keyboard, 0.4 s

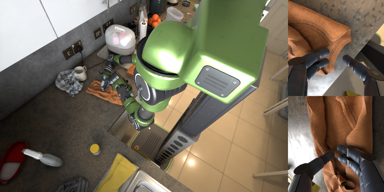R -235 965 668, -20 87 -46, 33 50 80, 5, tips 0 -12 145, 12 11 146, -12 11 146. L -55 967 593, -1 100 1, 100 1 -10, 27, tips 0 22 146, 12 -21 147, -12 -21 146. Base. Camera 1903, 7 84 54, 100 -9 0

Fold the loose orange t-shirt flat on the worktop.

R> f5 s1 L> f7
